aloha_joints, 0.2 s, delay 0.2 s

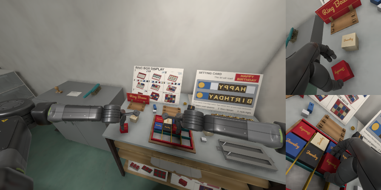R joints 93 32 -101 111 -133 74 -92, 503 -74 58, 2 2 -100, 100 0 2, 44, tips 16 17 124, 23 75 125, 7 76 125, -10 42 56, -22 42 51. L joints 94 58 -101 127 45 -83 96, 448 246 64, 0 0 -100, -93 -36 0, 56, tips 14 -11 125, 24 -82 126, 6 -82 126, -10 -40 66, -21 -39 59. Torso joints 257. Base. Head 15 31. Camera 117 25 543, 79 22 -58, 26 -97 -2
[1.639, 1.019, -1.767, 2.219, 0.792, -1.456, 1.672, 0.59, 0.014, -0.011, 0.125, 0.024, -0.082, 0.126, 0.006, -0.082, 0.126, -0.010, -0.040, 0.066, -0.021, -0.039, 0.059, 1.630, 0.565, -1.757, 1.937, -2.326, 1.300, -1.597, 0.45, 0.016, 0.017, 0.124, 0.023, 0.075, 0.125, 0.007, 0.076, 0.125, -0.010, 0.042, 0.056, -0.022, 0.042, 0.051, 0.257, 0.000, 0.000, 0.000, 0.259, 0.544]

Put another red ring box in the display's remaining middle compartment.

[1.639, 1.020, -1.767, 2.221, 0.792, -1.456, 1.672, 0.59, 0.014, -0.011, 0.125, 0.024, -0.082, 0.126, 0.006, -0.083, 0.126, -0.010, -0.040, 0.066, -0.021, -0.039, 0.059, 1.636, 0.547, -1.759, 1.919, -2.302, 1.314, -1.615, 0.50, 0.015, 0.014, 0.124, 0.024, 0.078, 0.125, 0.007, 0.078, 0.125, -0.010, 0.041, 0.056, -0.022, 0.042, 0.051, 0.257, 0.000, 0.000, 0.000, 0.258, 0.544]
